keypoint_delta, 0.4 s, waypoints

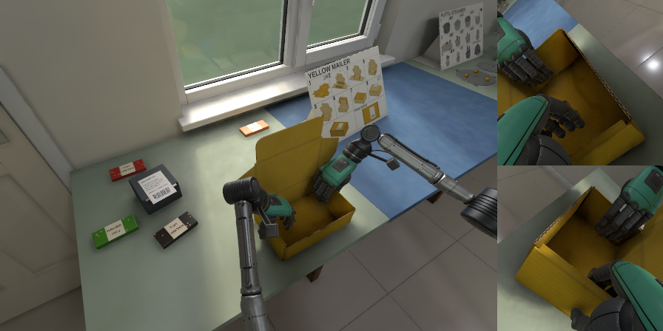R 249 644 512, 0 100 1, -86 0 -51, 14, tips 16 47 120, 21 76 125, 4 76 125, -13 75 121, -27 75 109. L 63 631 384, -7 100 -4, -88 -8 -47, 65, tips 15 -7 125, 21 -85 126, 4 -90 126, -13 -87 122, -27 -89 109. Base. Camera 679, -1 70 71, 100 2 0

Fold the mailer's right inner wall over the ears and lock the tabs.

R501499499488500494511499507t501517492i500483496m500491498r501495499l500498500 L517427478518509508525492515t500500500i500498500m500503499r500500500l500500500 B500500500
